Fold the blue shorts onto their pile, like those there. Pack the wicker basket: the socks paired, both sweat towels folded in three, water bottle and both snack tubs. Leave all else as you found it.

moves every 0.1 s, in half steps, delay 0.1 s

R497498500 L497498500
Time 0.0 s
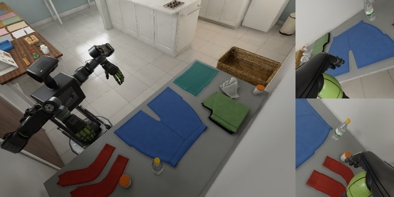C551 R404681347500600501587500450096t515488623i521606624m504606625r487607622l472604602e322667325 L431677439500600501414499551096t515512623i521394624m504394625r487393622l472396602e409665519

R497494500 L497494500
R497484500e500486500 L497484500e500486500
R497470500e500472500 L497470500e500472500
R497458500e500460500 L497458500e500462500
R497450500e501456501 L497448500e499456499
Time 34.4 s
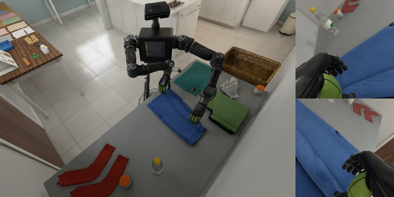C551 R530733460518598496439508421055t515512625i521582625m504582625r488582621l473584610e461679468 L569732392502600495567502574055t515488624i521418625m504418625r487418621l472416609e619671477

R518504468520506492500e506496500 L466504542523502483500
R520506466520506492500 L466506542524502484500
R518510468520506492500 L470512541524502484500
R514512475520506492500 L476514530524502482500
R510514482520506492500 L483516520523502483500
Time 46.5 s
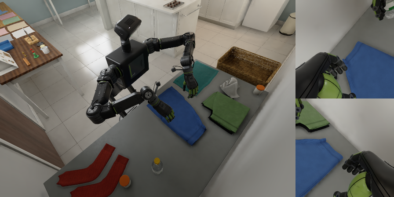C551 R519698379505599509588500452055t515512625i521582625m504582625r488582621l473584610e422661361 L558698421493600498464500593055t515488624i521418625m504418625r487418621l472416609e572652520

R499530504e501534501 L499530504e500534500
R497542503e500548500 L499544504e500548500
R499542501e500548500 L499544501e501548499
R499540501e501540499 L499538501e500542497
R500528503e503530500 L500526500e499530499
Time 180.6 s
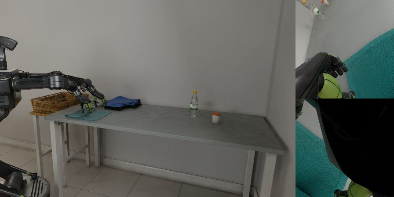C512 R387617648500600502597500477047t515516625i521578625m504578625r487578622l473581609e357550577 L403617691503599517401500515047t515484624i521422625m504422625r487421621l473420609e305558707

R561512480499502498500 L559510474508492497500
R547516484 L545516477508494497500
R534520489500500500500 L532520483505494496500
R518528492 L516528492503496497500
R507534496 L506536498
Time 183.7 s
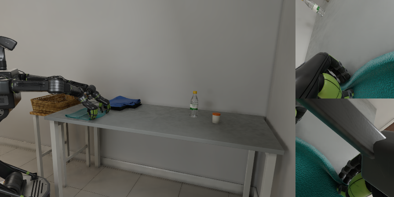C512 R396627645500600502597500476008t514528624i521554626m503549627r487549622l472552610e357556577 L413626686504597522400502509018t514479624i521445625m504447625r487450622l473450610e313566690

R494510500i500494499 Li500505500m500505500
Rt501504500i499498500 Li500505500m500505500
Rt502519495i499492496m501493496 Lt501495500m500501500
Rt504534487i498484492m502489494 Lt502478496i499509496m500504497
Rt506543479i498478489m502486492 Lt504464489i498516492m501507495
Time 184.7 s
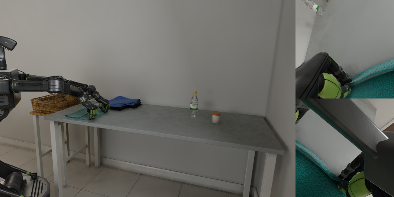C512 R395627645500600502597500477001t515534624i521551626m504549626r487547622l473549610e357556577 L412627686504597522400502509000t513469623i521455624m504453625r487453622l473451609e312566691

R497496497499502496500 L497494503499498503500t508459481
R495486497498502494500 L495484504499496504500t507460480
R491474499500502494500 L494472502500496506500t507460481
R487462500501502491500 L491462503499496509500t506467486i497516491m501510494
R485456499499504490500 L487458504497496509500t505475491i498512494m501508496
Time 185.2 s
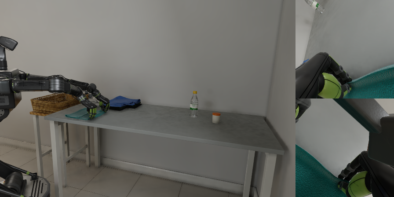C512 R394623645505600502597495475001t515535624i521552626m503549626r487547622l473549610e357553577 L411622686498598521400497506000t513467624i521454624m505452626r487453622l473451609e313563690

R480456503499504490500 L483456506496496508500t504480494i498510496m500507497e503468503
R475458506499502490500 L478456509498498507500e496470518
R469462508499502492500 L472458511497498505500t504477492i499512495m500508496e493474530
R467466509499502492500 L468464513496496506500t505473489i499515493m501509495
R466468511500502494500 L468466513t506469487i500517492m501510494
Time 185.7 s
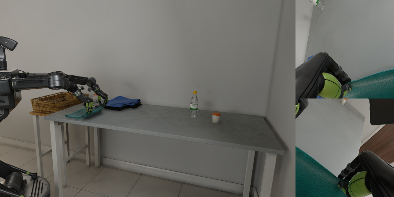C512 R389613646513599501595487473001t515535624i521552626m503549627r487548622l473549610e357549578 L406613688492598519400491504000t512468624i518453624m503452626r487453622l473451609e312557694

R461478511501502496500 L464474512497500503500t507465484i501518491m502511494
R461476511501502496500 L460474513t507461481i498520489m502512493
R460478511501502496500 L458476514496500501500t507460479i497521488
R458482512501502496500 L456480515
R458486512499502496500i497473486 L456484515497500499500m501513492
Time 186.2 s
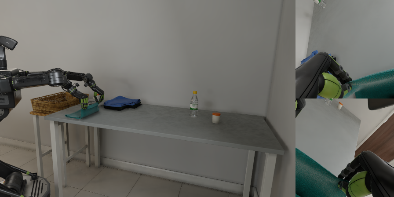C512 R378607650519598501594483471001t515535624i521552626m503549627r487548622l473549610e355544583 L396606692490598516401490503000t514467624i521453624m505452626r487453622l473451609e303551709

R458492512499500496500 L456492515497500499500
R458498512 L458496514496500501500e466494537
R458504512499500498500 L458502514496500501500e467496534
R456510513499502498500 L456508513497500499500t506463481i497521489m502512493e467500534
R456514513499502496500 L456514513497500499500t507460479i496522488m503513492
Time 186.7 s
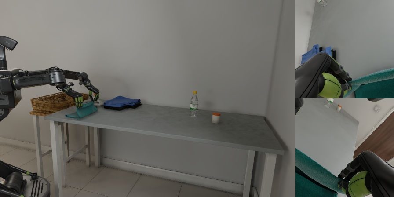C512 R369607653521598501593480471001t515535624i522552626m503549627r487548622l473549610e354544588 L386606696491599513401490504000t514466624i522453625m503452626r487453622l473451609e295550718

R458518512 L458518514497500499500
R463520510499500498500e488502527 L464518512497500499500
R466524507499500498500e488506527 L469524508497500499500t506464482i497520489m502512493
R472526505499500496500e492528522 L473526507497500499500t505468485i497517491m502510494
R474532504499500496500e495546516 L475530506497502497500t504475491i498513494m502508496
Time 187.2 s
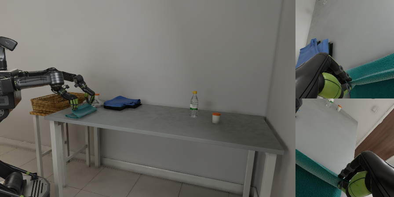C512 R358613657524597499593477470001t515535624i522552626m503550627r487548622l473549610e350549597 L375612699493599510400492504000t514466624i521453625m505451626r487453622l473451609e285552727

R478534503e496554512 L478534505t503481493i498511495m499507496e485516513
R482534502499500498500e494558508 L480534504499500498500t503480493m497508496e485520511
R487526500501500496500e496544506 L488522502e487516506
R493522498e495536504 L492522501499500498500e494514506
R495512497e498522501 L496510499t505475491i502514494m502508496
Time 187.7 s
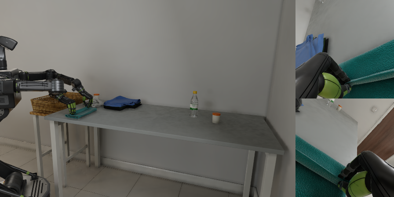C512 R354622658527596499592474471001t515535624i522552626m503550627r487548622l473549610e349562599 L371621701495599509400494504000t513467624i517452625m502452626r487453622l473451609e281557730

Lt506471488i502516492m503509495
Lt506467485i500519491m503510494
Lt505471488i499516492
L499498498t503479493i499512495m497508496
Rt505537481i497475488m502487492r500501500l499502500 L497498499t502482494i499509496m497506496r500498500l499499500
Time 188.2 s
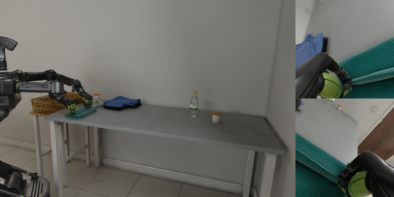C512 R354622658527596499592474471001t515535624i522552626m503550627r487548622l473549610e349562599 L371621701495599509400495505000t515467624i522452625m507451626r487453622l473451609e281557730

R493496498501500502500t503520492i499493497m501501497r499509501l497510501e499510498 L494496500501500502500t501493497i499496500m498496498r499488501l498491501
R489494499502500506500t501494500i500515501m501515500r498527502l498523501e499514498 L490496501501500504500t501509500i500479502m500482501r499478501l498477501
R487496500502500506500t500481501i500526500m500522500r499524500l500524500e499514498 L490494501499500504500t501516500i501469502m500473500r500472501l500476500
R490496501502500506500t500476501i499523499m501525499r501516499e499514498 L487496500499500504500t500518501i499475500m500478500r501482499l501480499
R490494501502500506500t500483501i499515498m500515499r502508498l501509499e499510498 L488494502t500511500i499486498m500487498r501490499l502489499
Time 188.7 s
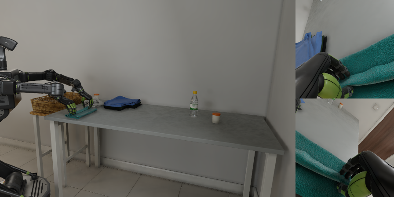C512 R352621658523597500593478470037t515521624i521574627m504572626r486573623l471574610e349565598 L369621702492599509400492505039t515481624i522426627m504427626r487425623l471426610e280556731

R490494501502500506500t500494500i500504499r501505499l501506499 L488496502501498504500t500504500m500495499l501494499
R487494500502498506500t499500500 L489494499501498504500m500498500
R488494502t500501500 L489494497499500504500
R490494501501500504500t500501500 L487496500499500504500
R490496501502500506500 L488496502501500504500
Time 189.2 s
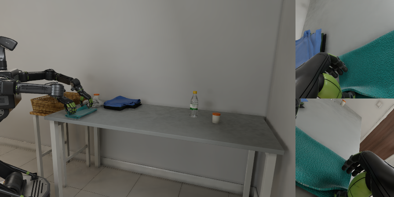C512 R349620659519598501594483471048t515515624i521578625m504578626r487578622l472580609e349566598 L366620702489599509401488504048t515485624i521422625m504422625r487422622l472420609e279555731

R487496500502500506500 L488496502501500504500
R489496499501500504500 L492494501
L496496499501500502500
R497498499501500502500
R499498498
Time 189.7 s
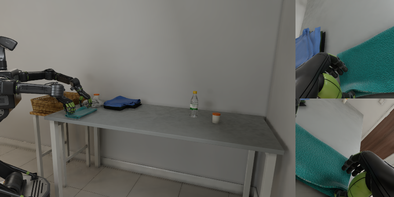C512 R347620660515599502595486471047t515516624i521578625m504578626r487578622l472580609e349566598 L364620703487599509401486504048t515485624i521422625m504422625r487422622l472420609e278555732

hold
R497496499 L496496499
R488492502501496504500 L486492503498498501500
R476488504503494509500 L475486508499496503500
R466484507505492515500 L468482511499496504500
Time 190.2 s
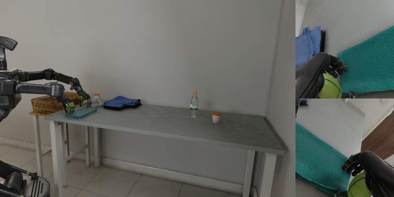C512 R344619661512599503596490473047t515516624i521578625m504578626r487578622l472580609e349566598 L361619704486599508401485502048t515485624i521422625m504422625r487422622l472420609e276554733

R468482506506486517500 L470478512499494503500
R481478500503478514500e511474484 L482476510496488501500
R494474494501474508500e516452478 L494474508497482499500
R499472490499470503500e517440475 L504472505499478496500e500494500
R503472489500468500500e516444473 L506472504498476494500e503490497
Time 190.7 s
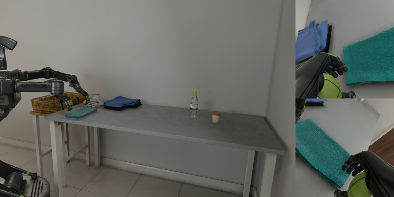C512 R340614661501600506600500492047t515516624i521578625m504578626r487578622l472580609e352557594 L358613707485599505402485490048t515485624i521422625m504422625r487422622l472420609e272552735

R502470487500468500500 L508470506498476494500
R504470486500468500500 L510470505498476494500
R506474487498468501500 L511474503498476494500
R509476489498468501500 L513478502498476494500
R509480489500468500500 L513482502497476492500
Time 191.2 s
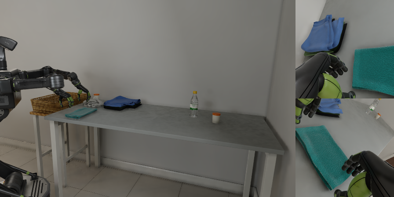C512 R341607658499600505598500522047t515516624i521578625m504578626r487578622l472580609e355549584 L361606709490599500406490468048t515485624i521422625m504422625r487422622l472420609e273549734

R509484489500468500500 L511486501498476494500
R508492491497468499500 L509492497498476494500
R508496493497468499500 L509496497501476496500
R509500495499468498500e507508464 L509500495501476497500
R511502494499470498500e508518461 L509500495501474497500
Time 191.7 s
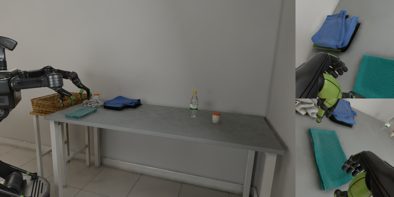C512 R343605657498600504587500550047t515516624i521578625m504578626r487578622l472580609e358548573 L364605709495600497415494448048t515485624i521422625m504422625r487422622l472420609e277549732

R513504494497470499500e507520464 L511502494503474497500
R513506494497468499500e505512465 L511504494504474499500
R513508494499468498500e503506465 L511508494502474499500
R513510494500468500500 L511510494501474497500
R513512496498468501500 L513512494503474497500
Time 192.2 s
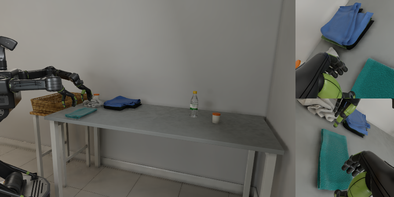C512 R347607655499600502568500573047t515516624i521578625m504578626r487578622l472580609e359551564 L368607708497600498430496429048t515485624i521422625m504422625r487422622l472420609e283550728

R516514497497468499500 L512514492504474499500e532504477
R516518497499468498500 L512518492502474499500e535506473
R515520495499470498500 L513520494501474497500e532506475
R513520496499474498500 L513520494501478497500e530510475
R512518498499478498500 L511516494501482497500
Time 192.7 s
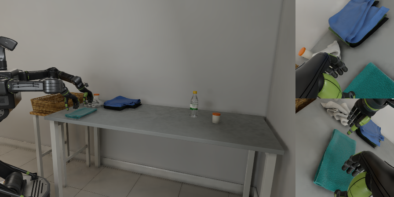C512 R351613655500600500545500589047t515516624i521578625m504578626r487578622l472580609e359553558 L372612706500600499448499414048t515485624i521422625m504422625r487422622l472420609e291551722

R508514499499482498500 L505514496502486499500
R504508501500490500500 L503508497502490499500
R502504499500496500500
hold
hold
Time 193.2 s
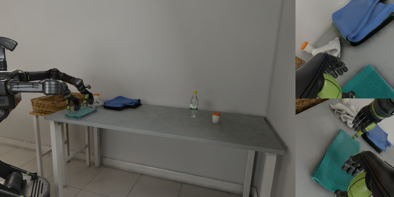C512 R353615655500600500537500593047t515516624i521578625m504578626r487578622l472580609e359554557 L373615706500600500455500411048t515485624i521422625m504422625r487422622l472420609e294553720

R497498499500500500500
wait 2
R497502499 L498502501
R497508499 L497508499
R497516497 L497516499498498501500
R499520496502500499500 L499520498
R499522496 L499522498498498501500
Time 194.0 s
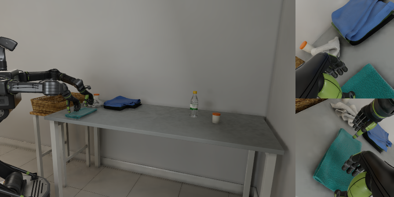C512 R353617655500600500537500593047t515516624i521578625m504578626r487578622l472580609e359555557 L373617706500600500455500411048t515485624i521422625m504422625r487422622l472420609e294554720

R499526496502500499500 L499524496498498501500
R499526496504500499500 L497526497498498501500
R497526497 L497526499498498501500
R497524497 L499522498498498501500
R497520497501500497500 L499518498
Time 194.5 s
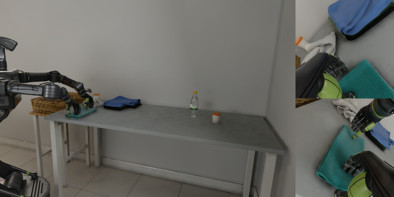C512 R353625654500600503537497593048t515516624i521578625m504578625r487578622l472580609e359561556 L373624706499600498457497410048t515485624i521422625m504422625r487422622l472420609e295559719

R497516497m500499500 L497514499
R499516496 L497512499500498500500
R499516496 Lt501500500
hold
Rm501500500 Lt502500501
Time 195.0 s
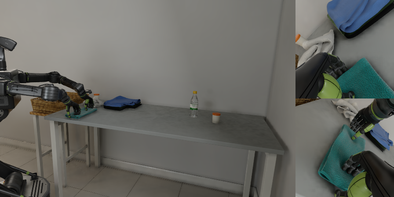C512 R353626655502600505537494593047t515516624i521578625m504578625r487578622l472580609e358563556 L373626705499600496458496409047t514484624i521422625m504422625r487422622l472420609e295560718

Rr501501500
Rt500505500i500495500m500496500r500495500l500495500 Lt502496501i500505501m500505500r500505500l500505500
R497514499m500496501r500495500 L497510499t502495500i500505500
R499514503t500505500r500495500l500495500 L497510497i500505500m500505500r500506500l500505500
R501514502t500504500i500495500m500496500r500495500l500495500 Lt502495500i500506500m500505500r500506500l500505500
R501514502t500504500i500496500m500496500r500495500l500495500 L495510497m500505500r500506500l500505500
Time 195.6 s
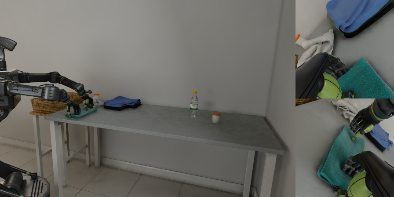C512 R353626656502600505537494593037t515521624i521573625m504573625r487572622l472573609e359563557 L373626705499600496458496409039t513482624i521428625m504428626r487429622l472426609e295560718

R501514502t500504500i500496500m500496500r500495500l500495500 L495510497t502499500i500505500m500505500r500506500l500505500
R501514502t500504500i500496500m500497501r500494500l500495500 L495510497t502501500i500506500m500505500r500506500l500505500
R500514500t500504500m500497501r500494500l500495500 L495510497i500506500m500506500r500506500l500505500
R500514500t500504500i500497501m500497501r500494500l501495500 L496510495i500506500m500506500r500506500l500505500
R501514502t500505500m500497501r500494500l501494500 L496510495i500507500m500506500r500506500l500505500
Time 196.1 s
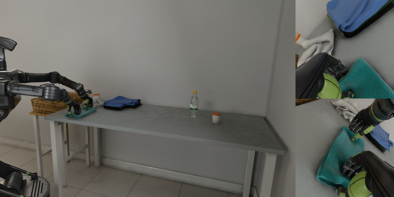C512 R354626657502600505537495593027t515526625i521568625m504568624r487565622l472566609e359563558 L372626704499600496458496409030t513480624i521436626m504435626r487438622l472434609e295560718

R501516502t500505500i500498501m500497501r500494499l500495500 L494510494i500506500m500506500r500506500l500505500
R501516502t500505500i500497501m500497501r500493499l500495500 Li500507500m500506500r500507499l501505500
R500516500t500506500i500497501m500497501r500494499l500495500 L496510495i500507500m500506500r500507499l501505500
R500516500t500507500i500497501m500497501r500495500l500495500 L496510495i500507499m500506499r501506500l500505500
R501516502t500508499i500496500m500497501r500495500l500495500 L496510493i500508499m500506500r501505500l500505500
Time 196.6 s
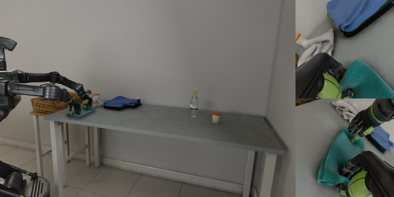C512 R355626659502600505537495593015t514530625i521560625m504560625r487557622l472557609e359562560 L372626704499600497458497409018t514478624i521446626m504445626r487448622l473442609e296560718

R501518502t501503499i500495500m500496501r500495500l500495500 L494510494i500507499m500506500r500505500l500505500
R501518502i500495500m500496501r500494500l500494500 L494510494m500506500l500505500
R501518502i500501500m500496501r500494500l500495500 L494510494t501493500m500503498l500506500
R500518500m500496500r501495500 L496510493t502475495i498511495m500507496
Rm500496501 Lt504460487i497519491m501511494
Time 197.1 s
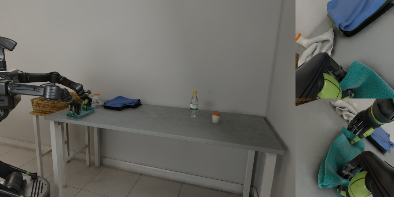C512 R355626660502600504537495593012t513527625i521555624m504553625r487549622l472549610e359562561 L372626702499600497458497409012t514478624i521451625m504450626r487452622l472450609e296560718

Rt502510498i500501500m501500500r500502499l500501500 Lt506455482i497523488m501513493
Rt504526492i500493498m501496498l500504500 Lt506457481i498524487m501514492
Rt506539483i499485494m501492495 Lt505457480m500515492
Rt507544478i499481492m500489495 Lm500515492
Ri499481491 L498512501t505457480
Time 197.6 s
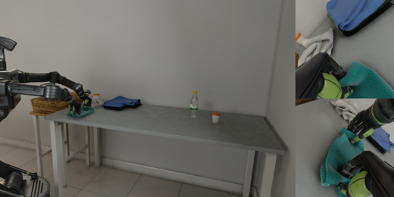C512 R355626660502600504537495593006t512534624i519556624m504554624r487550621l472553609e359562562 L371626702499600497458496409006t515473624i521452625m503451626r487452622l472451609e296560718

Rr500500501l500499500
R501516496i503480491r500499501
Rt509540479i503479491m502488495
R499512496r500499500l501499500 L498506501
R495506497 L498500501
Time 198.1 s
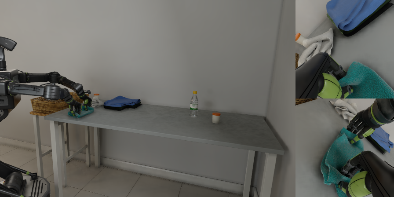C512 R356626660502600504537495593004t514535624i523555625m504553625r487550622l472552609e359562562 L371626702499600497458496409006t516472624i521452625m504451626r487452622l472451609e296560718

R495496497t507540478r500499500 L498490501e500488500
R495484497m501487494l500499500 L498478501
R494472496t506540478 L498468501
R494464496i496479490r500499499 L496462501
R495458497 L496456501500500500500
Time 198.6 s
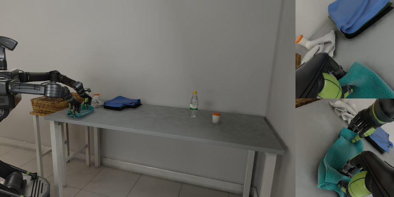C512 R355622660502600503537496593003t515536624i524556625m505554626r487549622l472551610e359560561 L372621702499600497458497409005t516472624i521452625m504452626r487452622l472451609e295557718

R497458499i496478490 L497456499
R497462499 L500460500
R497466499r501499500 L500466500
R497474499t506539478i496477489m500486493l500499500 L498472501
R499482498r500498500 L497480499
